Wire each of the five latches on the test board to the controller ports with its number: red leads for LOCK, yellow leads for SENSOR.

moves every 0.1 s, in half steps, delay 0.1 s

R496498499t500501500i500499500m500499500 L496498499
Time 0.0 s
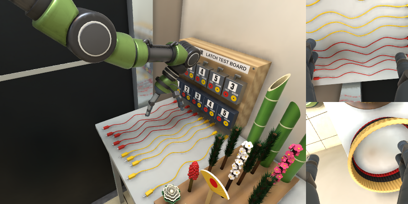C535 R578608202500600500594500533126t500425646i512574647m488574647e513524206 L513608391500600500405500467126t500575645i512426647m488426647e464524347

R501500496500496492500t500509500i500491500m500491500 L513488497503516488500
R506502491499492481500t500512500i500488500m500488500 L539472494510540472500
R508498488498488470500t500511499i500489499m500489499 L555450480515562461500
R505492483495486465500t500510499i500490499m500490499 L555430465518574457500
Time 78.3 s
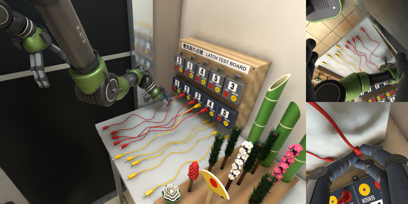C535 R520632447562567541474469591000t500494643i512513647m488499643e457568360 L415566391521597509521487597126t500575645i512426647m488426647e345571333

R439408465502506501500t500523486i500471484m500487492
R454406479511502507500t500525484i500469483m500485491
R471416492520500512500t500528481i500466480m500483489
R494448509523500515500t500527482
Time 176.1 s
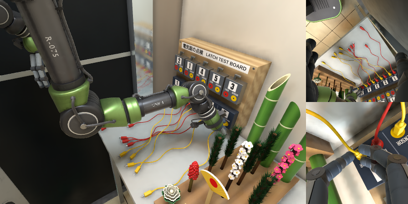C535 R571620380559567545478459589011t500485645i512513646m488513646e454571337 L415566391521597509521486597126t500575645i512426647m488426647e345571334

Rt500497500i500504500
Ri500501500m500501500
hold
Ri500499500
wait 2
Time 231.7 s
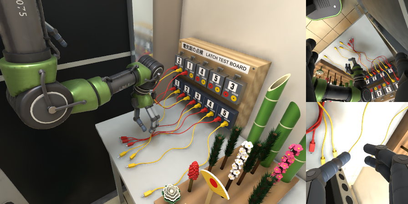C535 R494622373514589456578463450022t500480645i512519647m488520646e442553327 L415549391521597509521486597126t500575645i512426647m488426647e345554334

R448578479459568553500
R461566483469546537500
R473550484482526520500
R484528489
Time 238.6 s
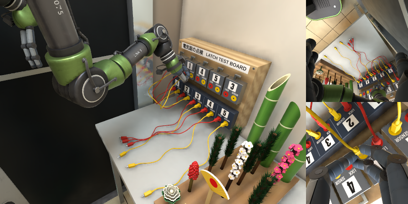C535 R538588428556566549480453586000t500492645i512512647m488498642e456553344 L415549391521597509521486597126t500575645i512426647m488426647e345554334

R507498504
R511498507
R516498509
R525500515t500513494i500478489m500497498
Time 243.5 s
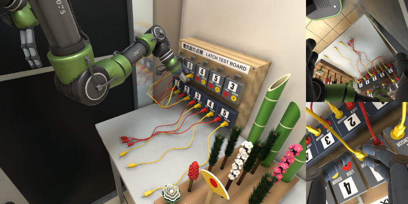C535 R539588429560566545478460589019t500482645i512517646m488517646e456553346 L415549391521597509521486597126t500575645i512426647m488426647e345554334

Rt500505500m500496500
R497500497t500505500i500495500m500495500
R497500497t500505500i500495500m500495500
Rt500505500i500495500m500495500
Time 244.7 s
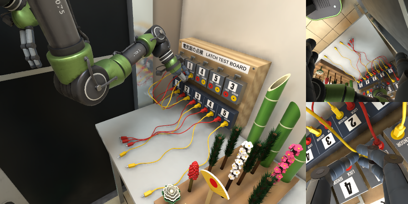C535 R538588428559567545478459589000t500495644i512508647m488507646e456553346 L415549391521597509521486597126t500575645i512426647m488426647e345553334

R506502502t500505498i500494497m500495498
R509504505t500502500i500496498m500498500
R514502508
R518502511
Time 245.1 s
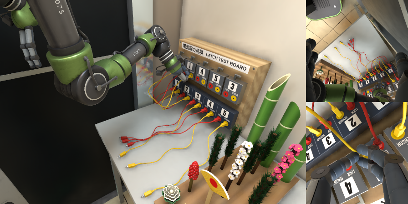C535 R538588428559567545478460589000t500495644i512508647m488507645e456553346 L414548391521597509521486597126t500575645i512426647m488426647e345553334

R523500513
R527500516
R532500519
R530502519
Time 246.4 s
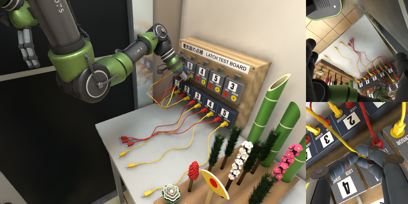C535 R540588429559567545478460589000t500494644i512508646m488506646e458553348 L414548391521597509521486597126t500575645i512426647m488426647e345554334

Rt500493501i500505500m500508501
Rt500488501i500509500m500511501
Rt500488502i500510501m500510501
Rt500492501i500510501
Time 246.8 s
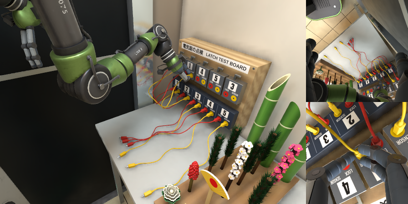C535 R540588430559567545478460589011t500486645i512513646m488513646e457553347 L415549392521597509521487597126t500575645i512426647m488426647e346554334

Rt500497500i500504500
Ri500501500m500501500
Ri500499500
hold
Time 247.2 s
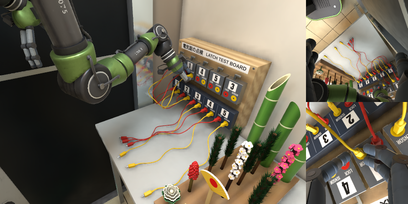C535 R540588430560567545478460589020t500481645i512518647m488518647e457553347 L415549391521597509521486597126t500575645i512426647m488426647e345554334

hold
R491494494
R484486489t500499500i500501500m500501500
R472474482
R463460475502500501500m500501500
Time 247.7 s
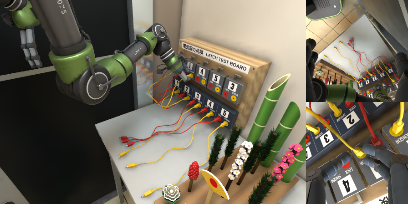C535 R539587429560567545478460589021t500480645i512518647m488518647e457553347 L415549391521597509521487597126t500575645i512426647m488426647e345554334

R454448471510506501500m500501500
R452440470524514502500
R457440469548530507500
R463444469570548511500
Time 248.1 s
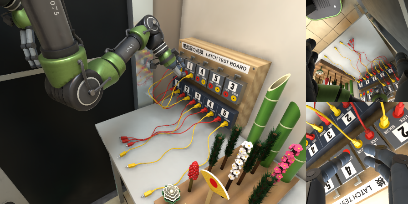C535 R531578424561563548483452586022t500480645i512519647m488519647e453554341 L415549391521597509521487597126t500575645i512426647m488426647e345554334

R469458462583564516500
R475472454587574524500
R477494440582580533500
R478512430578586540500
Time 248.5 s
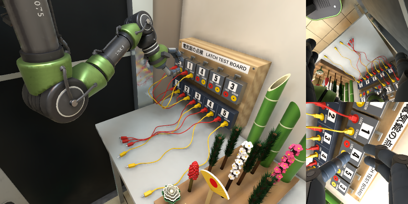C535 R526571416576546546524414546022t500480645i512519647m488519647e445553327 L415549391521597509521487597126t500575645i512426647m488426647e345554334

R474536422568590548500
R469554417560594554500
R459574414551596557500
R453588415543598562500
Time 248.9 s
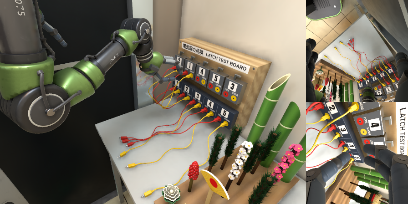C535 R521579402579558521560421488022t500480645i512519647m488519647e438552320 L415549391521597509521486597126t500575645i512426647m488426647e345554334

R443600420534598563500
R435606426529598568500
R424610436522598570500
R419608447518598571500
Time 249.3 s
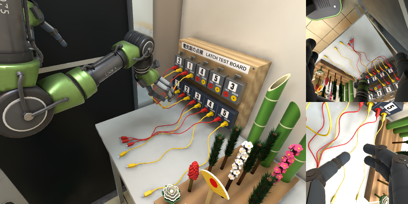C535 R512596389558581496565450442022t500480645i512519647m488519647e434550317 L415549391521597509521486597126t500575645i512426647m488426647e345554334

R412606457511598574500
R409602469509598575500
R407596483504596578500
R410588496501594579500
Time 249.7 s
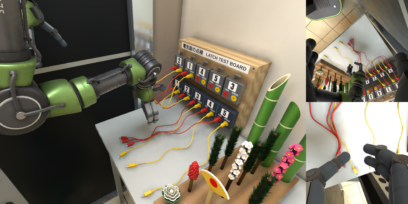C535 R495615382509598480534479408022t500480645i512519647m488519647e432550319 L415549391521597509521486597126t500575645i512426647m488426647e345554334

R418578511496592582500
R426570521492590581500
R438562531491582578500
R448558531489572572500
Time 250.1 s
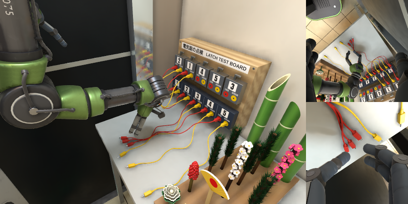C535 R480629384452587489488481403022t500480645i512519647m488519647e435552326 L415549391521597509521486597126t500575645i512426647m488426647e345554334

R460554526492552554500
R469550516493532533500
R479534507498516514500
hold
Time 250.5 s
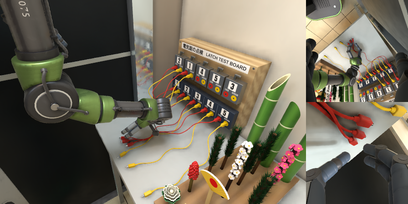C535 R472638389426567503468469411022t500480645i512519647m488519647e443553331 L415549391521597509521486597126t500575645i512426647m488426647e345554334

hold
R499500498
hold
R502500499502498499500
R517502507513494499500
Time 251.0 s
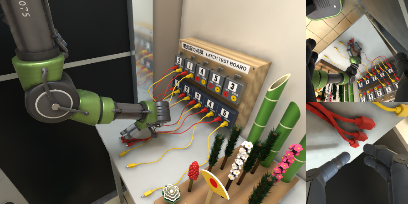C535 R471640389426567505466469411022t500480645i512519647m488519647e443553332 L415549391521597509521486597126t500575645i512426647m488426647e345554334

R534506513525488499500
R545510517532486498500
R543512516530486498500
R530516510521492499500
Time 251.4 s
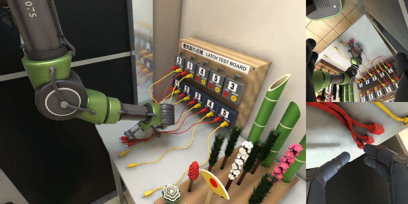C535 R476641391426566508471479406022t500480645i512519647m488519647e449554335 L415549391521597509521486597126t500575645i512426647m488426647e345554334

R515518506
R505516504
R504510507
R512504518
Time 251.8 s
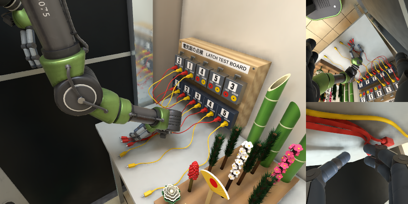C535 R480644393425565512475488404023t500480645i512520647m488519647e456553339 L415549391521597509521486597126t500575645i512426647m488426647e345553334

R521502531
R527500538501498498500
R529498539i500493498
R519488528i500492498
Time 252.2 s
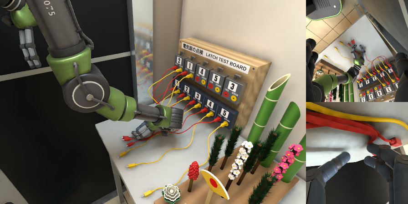C535 R483644397425565511475488404025t500480645i512525648m488519647e460553341 L414549391521597509521486597126t500575645i512426647m488426647e345553334

R505476512498498499500i500493498
R483472495490482497500i500496499
R464476482481462495500i500500501
R447486473471442492500i500502501
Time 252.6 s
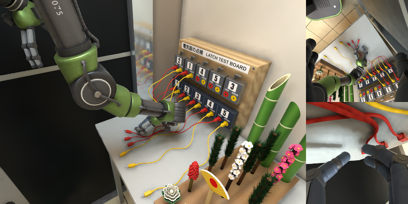C535 R484641400426567504481485403021t500480645i512516646m488519647e461553343 L415549392521597509521486597126t500575645i512426647m488426647e345554334

R443494472469436493500
R458498480476454496500
R480498490488476499500i500501500
hold
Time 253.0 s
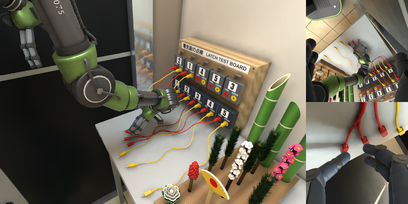C535 R476640395433567470511469406022t500480645i512518647m488519647e461553345 L415549392521597509521486597126t500575645i512426647m488426647e345554334

hold
hold
R496500501500526500500
R495502505500552500500
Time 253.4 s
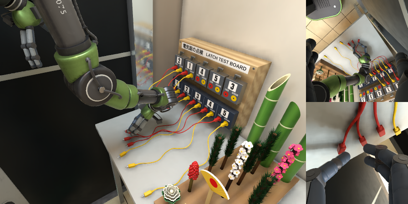C535 R476640395433567468513468406022t500480645i512519647m488519647e461553346 L415549391521597509521486597126t500575645i512426647m488426647e345554334

R492502506500570500500
R492500506501574498500
R492500506502574499500
R490502506502572499500m500499500
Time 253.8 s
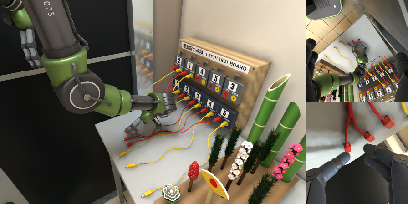C535 R475640397426567493479468407022t500480645i512519647m488519647e454554338 L415549391521597509521487597126t500575645i512426647m488426647e345554334

R490508506502558501500t500503499i500497499m500497499
R490512506500542500500t500503500i500497500m500497500
R495518503t500506499i500495499m500495499
R496520501t500514494i500489496m500488496
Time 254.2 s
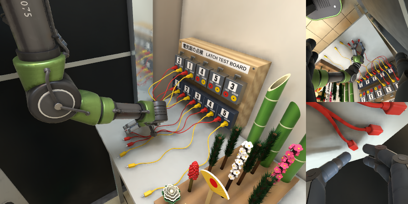C535 R473642399429567523445469422017t500482645i512517646m488517646e443553331 L415549391521597509521486597126t500575645i512426647m488426647e345554334

R498516499500502500500t500503500i500496500m500496500
R498512499t500500502m500498501
R499506498t500493503i500504502m500500502
Rm500497501
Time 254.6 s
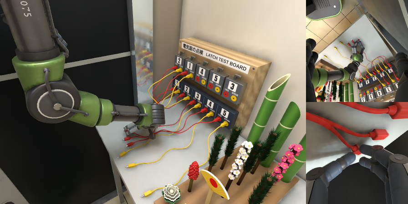C535 R473644399430567524444469423007t500488644i512513646m488511646e444553331 L415549391521597509521486597126t500575645i512426647m488426647e345553334

Rm500496500
Rt500496501m500495500
Rt500499501i500498500m500499500
Rt500513494i500487495m500489494
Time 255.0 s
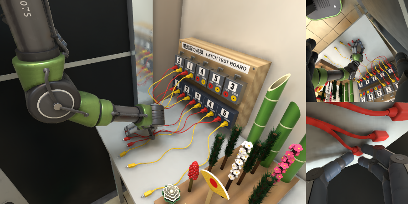C535 R473645399430567524444469423008t500486644i512515647m488507646e444553331 L415549391521597509521486597126t500575645i512426647m488426647e345553334

Rt500526486i500477489m500479488
Rt500528483i500475487m500477487
Ri500472485
Rt500517490i500476488m500489493
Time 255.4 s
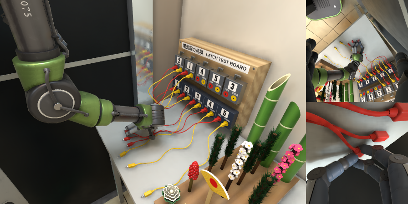C535 R473645399430567524444469423000t500494641i512513646m488498642e444553331 L415549391521597509521486597126t500575645i512426647m488426647e345554334

R501490498501498498500t500512495i500480491m500493496
R502472499501498496500t500507498i500484494m500497499
R512450495503486482500t500507498m500497499
R528430489506470462500
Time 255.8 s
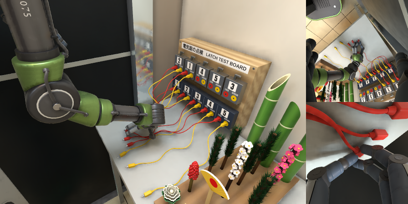C535 R473643399430568524444469423000t500493642i512513646m488498642e443553331 L415549391521597509521486597126t500575645i512426647m488426647e345554334

R550418483507450438500t500510496m500495498
R570410480507436421500
R586406480504426410500t500513494i500481492m500492496
R599400486501420407500t500517491i500478489m500490494
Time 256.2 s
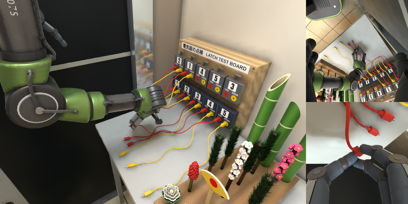C535 R482631397451586511459488410000t500492643i512513646m488498643e436552326 L415549391521597509521486597126t500575645i512426647m488426647e345554334

R606394490495420405500t500520489i500476487m500487492
R609388497490422408500t500522486i500473485m500485490
R607384502487424411500t500525484i500470483m500483489
R604380508483424412500t500525483i500469482m500483488
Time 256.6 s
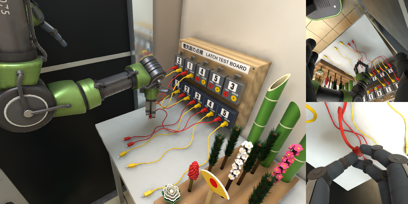C535 R504610395511599498509497400000t500494642i512513646m488496642e434551322 L415549391521597509521486597126t500575645i512426647m488426647e345554334

R596376512478424415500t500525484i500468482m500483489
R591372517471424415500t500522487i500471484m500486491
R583370523465424416500t500517491i500474486m500490494
R573372528458422418500t500511495i500478489m500494496
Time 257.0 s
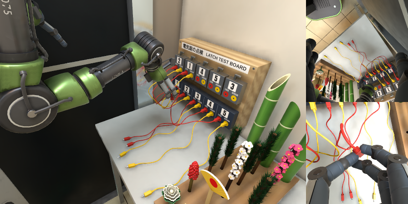C535 R520591397555584501542474413000t500494641i512513646m488495642e435551321 L415549391521597509521486597126t500575645i512426647m488426647e345554334

R558380532451422420500t500507498i500482492m500497499
R544392535444420425500
R529410537437420429500i500483492
R515432535429420435500t500510496i500483492
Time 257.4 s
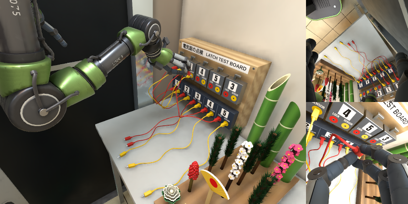C535 R532569403584551517552430450000t500492643i512512646m488497643e438552323 L415549391521597509521486597126t500575645i512426647m488426647e345554334

R500460531422420443500
R488486528416420452500t500514493i500480490m500492495
R478514519411422461500t500517491i500477489m500490494
R471540509407424470500t500521488i500474486m500487492
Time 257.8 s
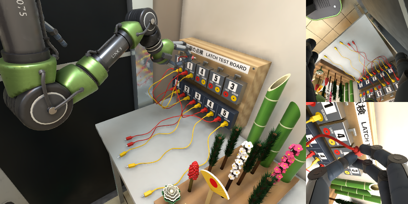C535 R533560410583533545527406519000t500492643i512512646m488497643e441553324 L415549391521597509521486597126t500575645i512426647m488426647e345554334

R464562494402426477500t500523487i500472485m500485491
R461580483400430487500t500526484i500469482m500484489
R470584479412440495500t500526483i500468481m500483488
R491578487432456498500i500467481
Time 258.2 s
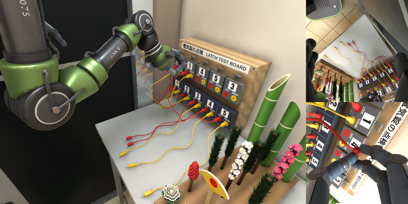C535 R528570410568549554497428569000t500493642i512512646m488495642e442553324 L415549391521597509521486597126t500575645i512426647m488426647e345554334

R516564502458472501500m500484489
R536550518479488501500t500523486i500469482m500486491
R550540530t500518491i500472485m500490494
R557534534t500513494i500476488m500494496
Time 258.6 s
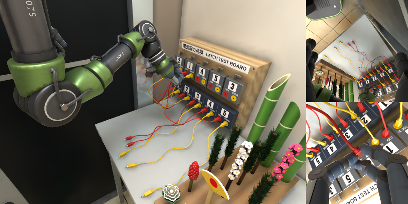C535 R529582410557565549480453586000t500494642i512512646m488494642e445553328 L415549391521597509521486597126t500575645i512426647m488426647e345554334

R546526527t500511495i500478489m500495497
R527514514t500515492i500476487m500492495
Rt500519490i500473486m500488493
Rt500514493i500477488m500492495
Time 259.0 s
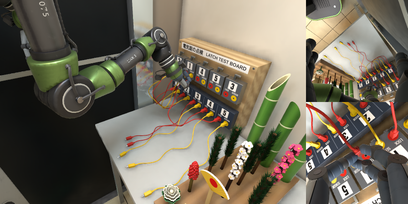C535 R537588415557566549480454586000t500493643i512512646m488496642e450554335 L415549392521597509521487597126t500575645i512426647m488426647e345554334

Rt500508497i500481491m500497498
hold
R505498504500498500500
R518498509499494502500
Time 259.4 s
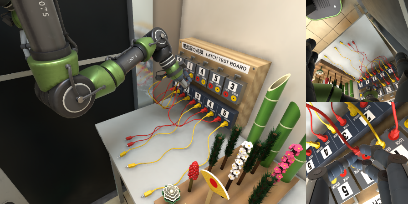C535 R538588415558566549480453586000t500492643i512512646m488496643e450554335 L415549391521597509521486597126t500575645i512426647m488426647e345554334

R529496514499492502500
R533498517
R529496516500496500500
R520498512
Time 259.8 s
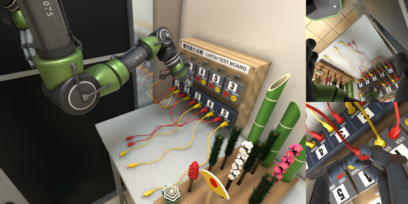C535 R542588418555566550478453586000t500492644i512512646m488496643e452554339 L415549391521597509521486597126t500575645i512426647m488426647e345554334

R513496506
R507498504
R506498502
R505498504
